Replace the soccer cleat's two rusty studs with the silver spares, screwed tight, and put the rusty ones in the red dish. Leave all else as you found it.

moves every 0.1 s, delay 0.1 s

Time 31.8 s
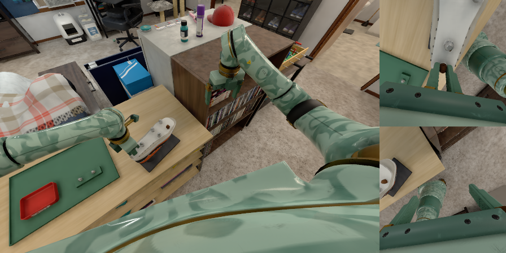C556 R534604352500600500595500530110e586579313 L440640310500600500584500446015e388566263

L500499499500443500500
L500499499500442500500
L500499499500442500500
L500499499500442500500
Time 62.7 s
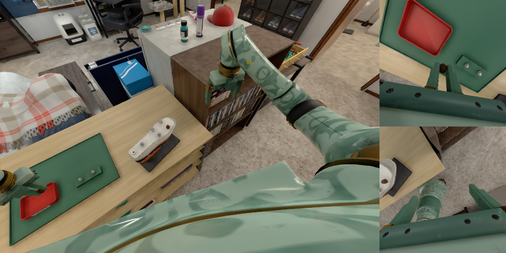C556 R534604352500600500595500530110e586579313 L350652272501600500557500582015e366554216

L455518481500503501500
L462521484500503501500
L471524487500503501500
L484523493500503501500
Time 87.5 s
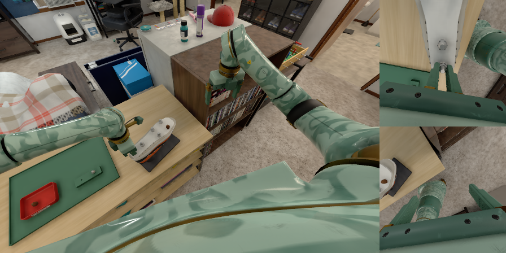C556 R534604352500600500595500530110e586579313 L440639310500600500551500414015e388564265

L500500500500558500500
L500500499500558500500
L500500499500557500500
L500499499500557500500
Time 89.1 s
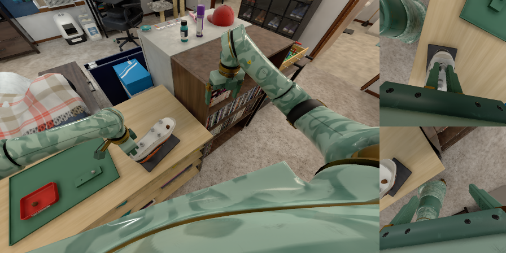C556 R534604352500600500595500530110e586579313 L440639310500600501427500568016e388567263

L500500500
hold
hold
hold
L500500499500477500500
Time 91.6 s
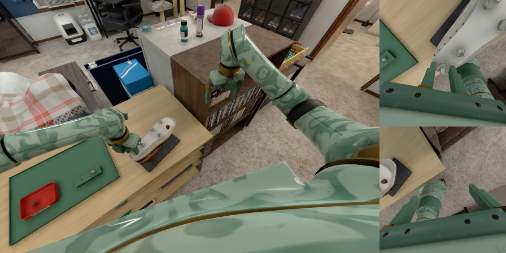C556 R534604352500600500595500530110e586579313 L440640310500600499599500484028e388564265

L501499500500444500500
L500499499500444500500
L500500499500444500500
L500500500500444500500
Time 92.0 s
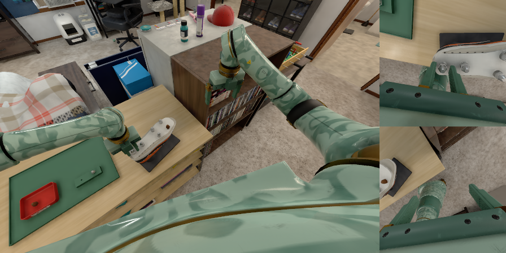C556 R534604352500600500595500530110e586579313 L440639310501600500580500561028e388563265

L500500500500448501500
L500499500500467501500
L500499500501487500500
hold
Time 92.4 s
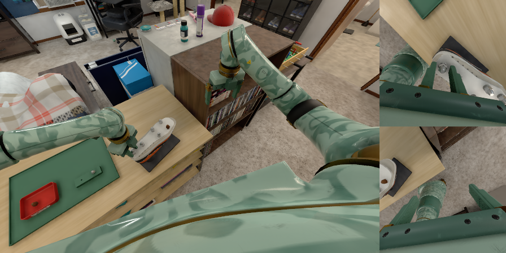C556 R534604352500600500595500530110e586579313 L440639310500600500522500598028e388562266

L500500499500500500472
hold
hold
hold
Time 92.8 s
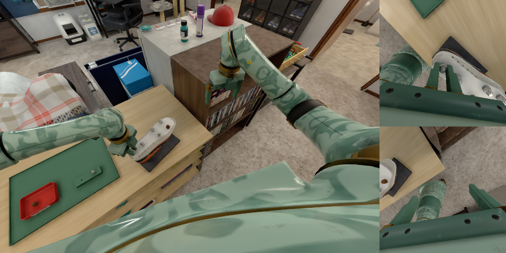C556 R534604352500600500595500530110e586579313 L440640310500600500521500598015e388562265

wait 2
L501500500500523500500
L501500500500547500500
L501500499500557500500
L501500499500558500500
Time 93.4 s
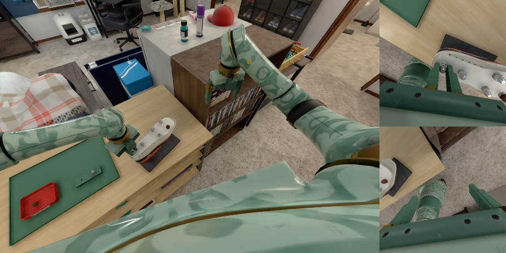C556 R534604352500600500595500530110e586579313 L440640310500600500551500586015e388562265

L501500499499558500500
L501500499499558500500
L501500499500557500500
L500500499500558500500
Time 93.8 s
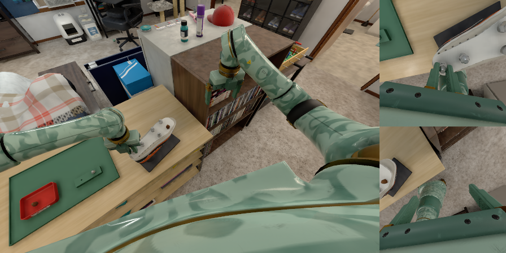C556 R534604352500600500595500530110e586579313 L440640310500600500598500520015e388563265

L500500499499558500500
L500500499499557500500
L500500499500557500500
L500499499500558500500
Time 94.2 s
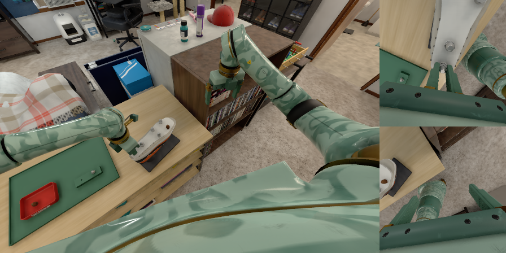C556 R534604352500600500595500530110e586579313 L440640310500600500574500432015e388564264

L500499499500558500500
L500499500500557500500
L500499500500557500500
L500499500500558500500
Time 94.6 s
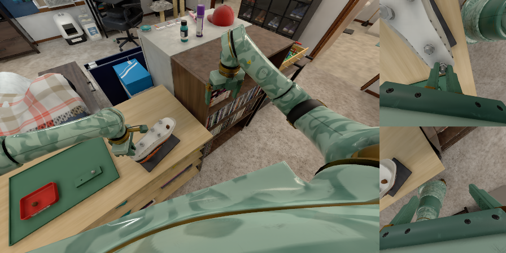C556 R534604352500600500595500530110e586579313 L440640310500600500499500400015e388565264

L500499500500558500500
L500499499500557500500
L500499500500555500500
L500499500500550500500
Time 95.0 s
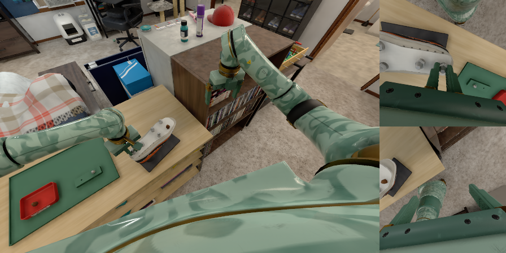C556 R534604352500600500595500530110e586579313 L440640310500600500426500433015e388566263

L500499500500537500500
L500499500500523500513
L500499500500511500500
hold
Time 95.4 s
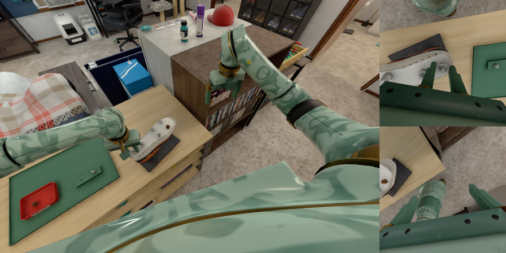C556 R534604352500600500595500530110e586579313 L440640310500600500403500475028e388567263

hold
L501500499
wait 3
L500500499500479500500e500496502
L500500500500457500500
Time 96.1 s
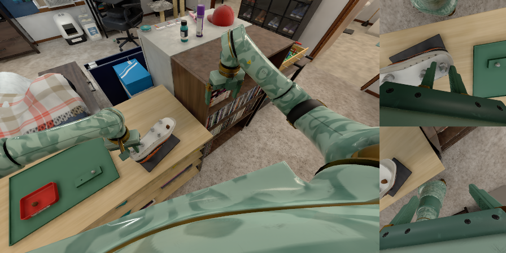C556 R534604352500600500595500530110e586579313 L440640310500600500403500476028e388567263

L500499500500448500500
L500499500500447500500
L499499499500447500500
L500500499500446500500
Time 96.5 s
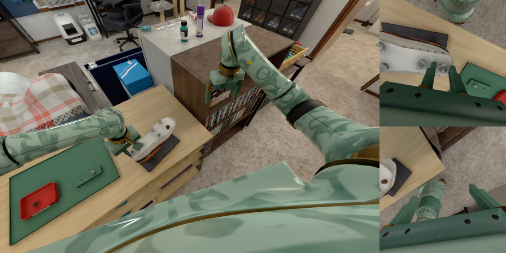C556 R534604352500600500595500530110e586579313 L440640310500600500440500420028e388565264

L500500499500446500500
L500500500500447500500
L500499500499447500500
L500499500499447500500
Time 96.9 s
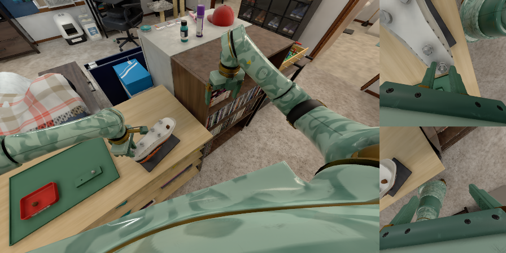C556 R534604352500600500595500530110e586579313 L440640310500600500513500401028e388565264

L500500500500447500500
L500500499500446501500
L500499499500446501500
L500499500500447500500
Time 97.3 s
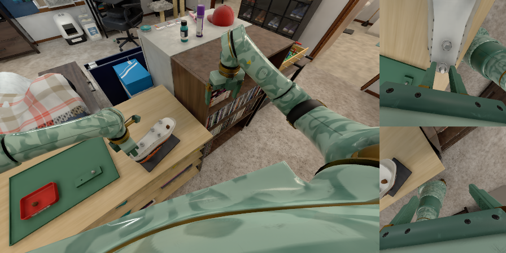C556 R534604352500600500595500530110e586579313 L440640310500600499579500439028e388564265

L500500500500447500500
L500500500500447500500
L500500499500447500500
L500499499501447500500
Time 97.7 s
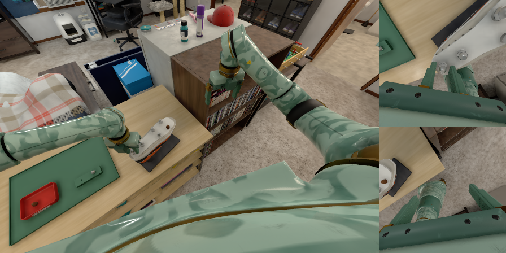C556 R534604352500600500595500530110e586579313 L440640310500600499600500502028e388563265

L500499500501447500500
L500500500500447500500
L500500500500447500500
L500499500500450500500
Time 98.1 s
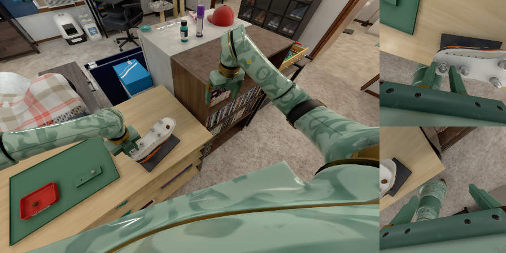C556 R534604352500600500595500530110e586579313 L440640310500600500563500577028e388562265

L500499499500468500500
L500500499500488500500
hold
L500500500500500500472
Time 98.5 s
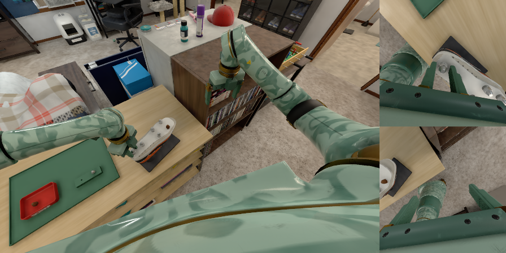C556 R534604352500600500595500530110e586579313 L440640310500600500520500598028e387562266

hold
hold
hold
hold
hold
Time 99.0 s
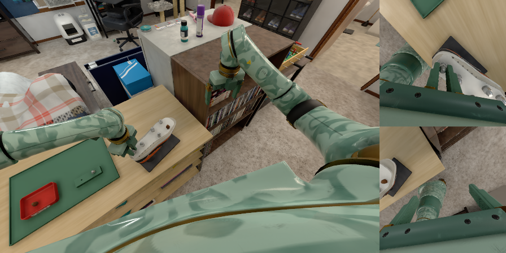C556 R534604352500600500595500530110e586579313 L440640310500600500520500598015e387562266

L500499499500523500500
L500499499500546500500
L500499499500555500500
L500499499500556500500
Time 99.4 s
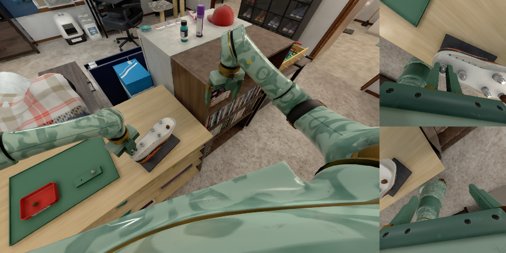C556 R534604352500600500595500530110e586579312 L440640310500600500559500581015e387562265

L500499499500557500500
L500499499500557500500
L500499499500557500500
L500499499500556500500
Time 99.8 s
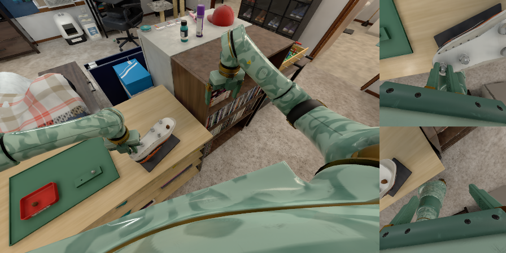C556 R534604352500600500595500530110e586579313 L440640310500600500599500512015e388563265

L500499499500556500500
L500499499499557500500
L500499499499557500500
L500499499500557500500
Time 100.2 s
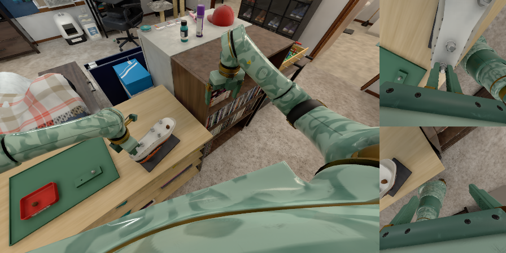C556 R534604352500600500595500530110e586579313 L440640310500600500576500436015e388564265

L500499499500556500500
L500499499500556500500
L500499499500556500500
L500499499500557500500
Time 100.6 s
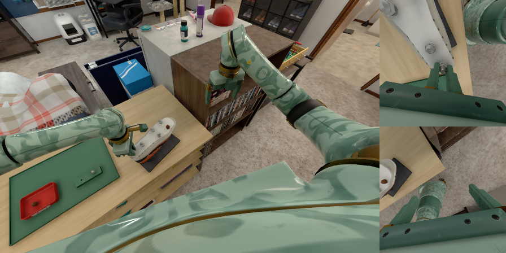C556 R534604352500600500595500530110e586579313 L440640310500600500506500400015e388565264

L500499499500557500500
L500499500500556500500
L500499500500556500500
L500499500500557500500
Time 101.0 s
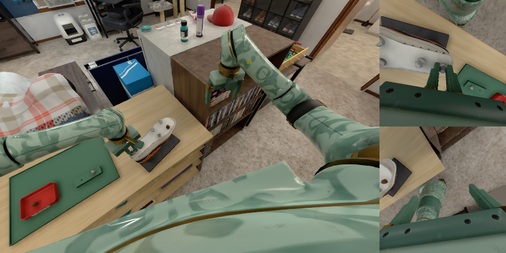C556 R534604352500600500595500530110e586579313 L440640310500600500431500428015e388566264

L500499500500557500500
L500499500500557500500
L500499500500556500500
L500499500500554500500
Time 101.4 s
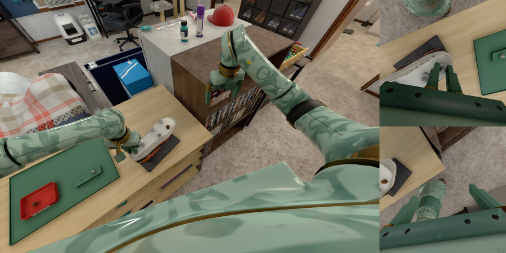C556 R534604352500600500595500530110e586579313 L440640310499600500400499492015e388567263

L500499500500542500500
L500499500500528500500
L500499500500522500500
L500499500500521500500
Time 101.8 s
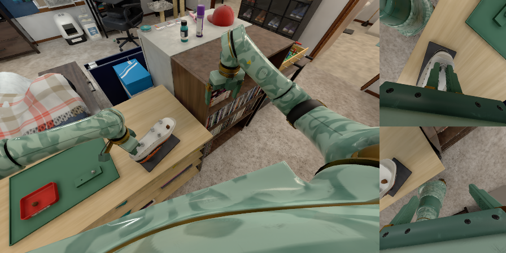C556 R534604352500600500595500530110e586579313 L440640310500600500414499551015e388567263

L500499500500520500500
L500499500500519500500
L500499500500515500500
L500499500500510500500
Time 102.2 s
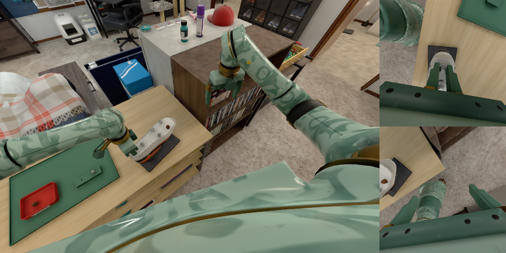C556 R534604352500600500595500530110e586579313 L440640310500600500434500575015e388568263

L500500500500498500500
hold
hold
hold
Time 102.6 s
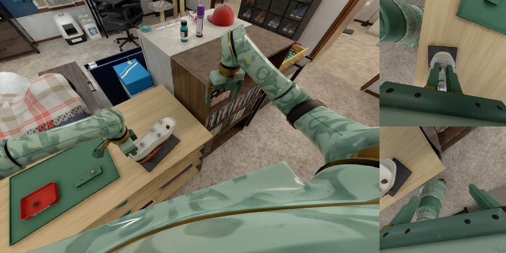C556 R534604352500600500595500530110e586579313 L440640310500600500434500575015e388568263

hold
L500500499500500500513
hold
hold
L500499500
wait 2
L500498499
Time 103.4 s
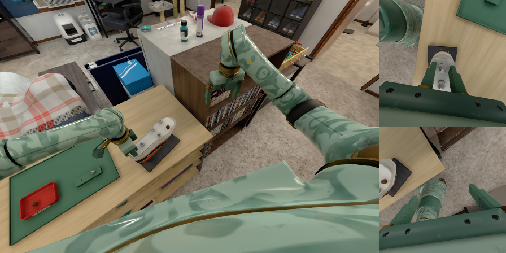C556 R534604352500600500595500530110e586579313 L439640310500600500434500575028e388568263

L500489499
L503480502500499500500
L514475512500493500500
L526477524500486500500
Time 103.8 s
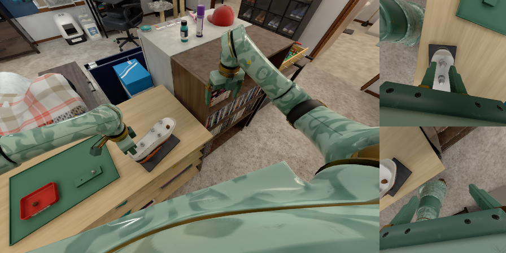C556 R534604352500600500595500530110e586579313 L441634311500600500432500574028e387565263

L536485533500482501500
L541494537500481501500
L544500538500481500500
L543502538501481500500
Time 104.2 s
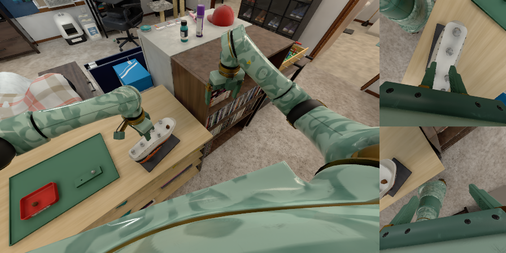C556 R534604352500600500595500530110e586579312 L455629325499600500416499554028e400562276

L539502535501482500500
L534502531501482500500
L527502524501481500500
L519501517502482500500
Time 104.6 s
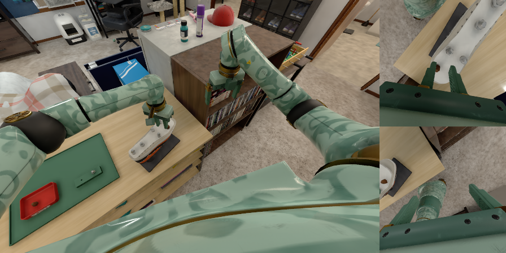C556 R534604352500600500595500530110e586579313 L471631339499600499405500530028e421562287

L509500509502489500500
hold
hold
L500500500
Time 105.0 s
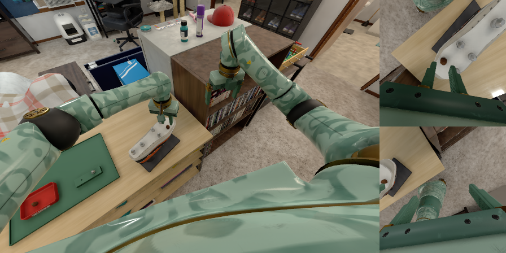C556 R534604352500600500595500530110e586579313 L475631342499600500401499517028e429562289

hold
L500501499
L499506500
L498512500
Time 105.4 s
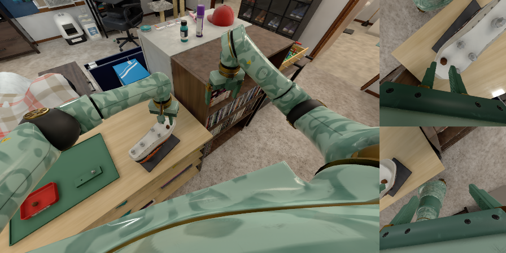C556 R534604352500600500595500530110e586579313 L475631342499600500401499517028e429562289

L499516500500499499500
L499517500
L500514500
L500510499
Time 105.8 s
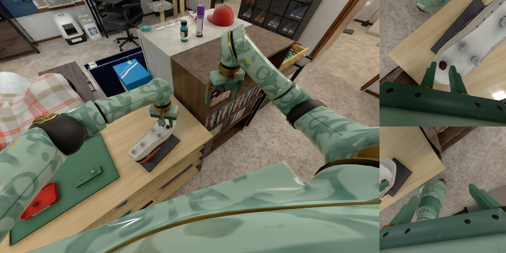C556 R534604352500600500595500530110e586579313 L474638343500600500401500516028e430566288

L500505499
hold
hold
L500500500500500500472
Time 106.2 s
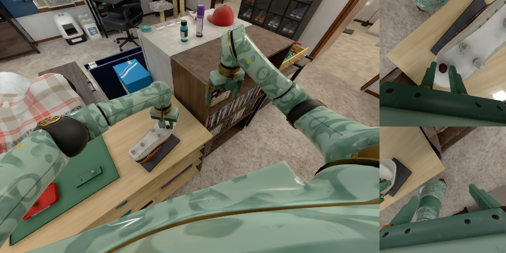C556 R534604352500600500595500530110e586579313 L474640342500600500401500516028e431567287

hold
hold
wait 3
L500499500500477500500
L500499500500453500500
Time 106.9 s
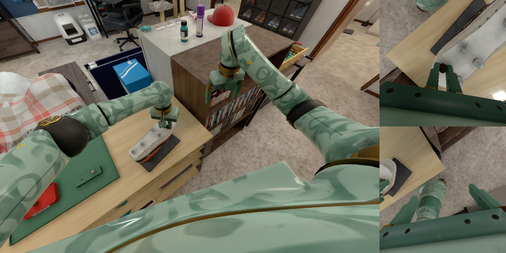C556 R534604352500600500595500530110e586579313 L474640343500600500401500516015e431567287

L500499500500443500500e501494503
L500499499500442501500
L500499499500442501500
L500499499500442500500
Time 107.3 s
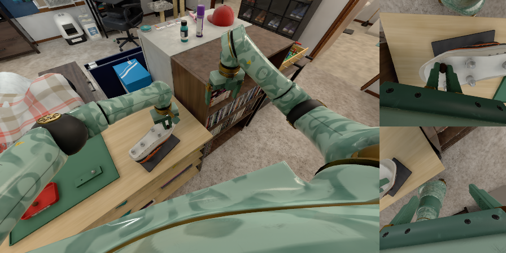C556 R534604352500600500595500530110e586579313 L474640343500600500411500455015e431566288

L501499499500443500500
L501499500500442500500
L501499500500442500500e501494503
L501499500500442500500
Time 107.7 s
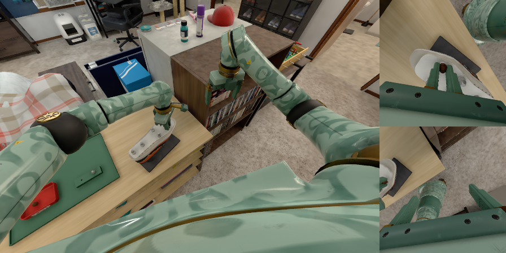C556 R534604352500600500595500530110e586579313 L474640343500600500485500401015e431565288

L501500500500443500500
L501500500500443500500
L501500500500442500500e501494502
L501500500500442500500
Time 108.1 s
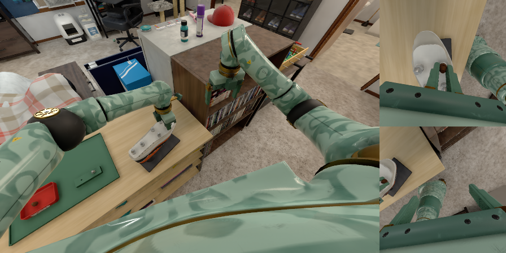C556 R534604352500600500595500530110e586579313 L474640343500600500555500416015e431563289

L501500500500443500500
L500500500500443500500
L500500500500442500500
L500500500500442500500e501492502
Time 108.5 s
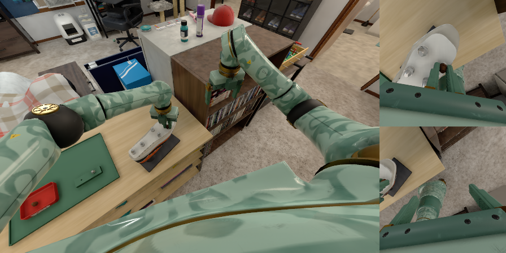C556 R534604352500600500595500530110e586579313 L474640343500600499599500485015e431560290

L500500500501442500500
L500500500501444500500
L500500500500451500500
L500500500500459500500
